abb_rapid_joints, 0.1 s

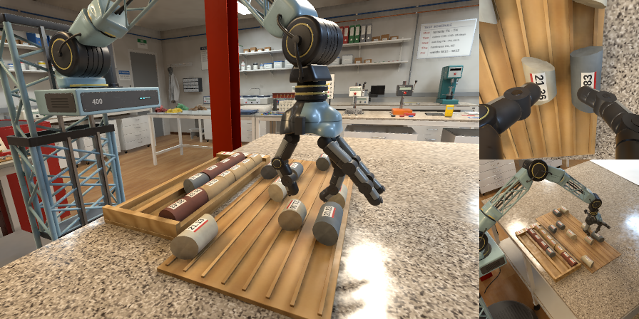R joints -3 56 -18 81 20 45 -14, 842 -118 94, 2 -1 -100, 99 -13 2, 44, tips 0 -34 176, 30 123 159, 0 32 178, -30 124 157. Torso joints 673. Base. Camera 931 -636 301, -41 87 -27, 91 42 -3
MoveAbsJ [-2.5,55.8,-17.7,80.9,19.9,45.1,-13.9], vmax, fine, tool0;
g_MoveTo 43.6;
Set_thumb [0.0,-34.4,176.3];
Set_index [30.3,122.8,158.8];
Set_middle [0.0,32.5,178.4];
Set_ring [-30.3,124.4,156.8];
Set_torso [672.8];
Set_base [0.0,0.0,0.0];

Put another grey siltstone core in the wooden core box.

MoveAbsJ [-0.8,58.7,-16.2,74.1,17.9,47.9,-18.4], vmax, fine, tool0;
g_MoveTo 43.3;
Set_thumb [0.0,-34.3,176.3];
Set_index [30.3,125.3,156.4];
Set_middle [0.0,32.4,178.4];
Set_ring [-30.3,123.9,157.4];
